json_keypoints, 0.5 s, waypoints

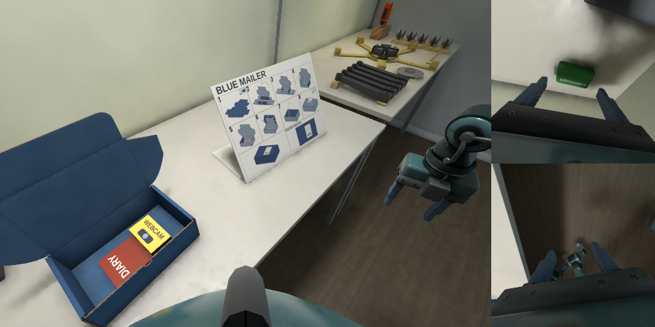R 400 -358 123, 0 0 -100, -50 -87 0, 68. L 440 695 55, 25 23 -94, -70 72 -1, 94. Base. Head 0 44. Camera 111 0 535, 72 0 -70, 0 -100 0
{"right": {"points": [400.6, -358.1, 242.5, 422.2, -319.8, 122.5, 378.1, -395.8, 122.5]}, "left": {"points": [410.7, 667.3, 167.8, 400.6, 735.9, 54.5, 479.9, 654.0, 55.2]}, "base": [0.0, 0.0, 0.000], "head": [0.001, 0.769]}

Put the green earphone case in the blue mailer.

{"right": {"points": [400.6, -358.2, 242.4, 422.2, -319.9, 122.5, 378.1, -395.8, 122.4]}, "left": {"points": [411.2, 667.6, 131.4, 402.0, 736.4, 18.1, 480.4, 653.7, 18.9]}}
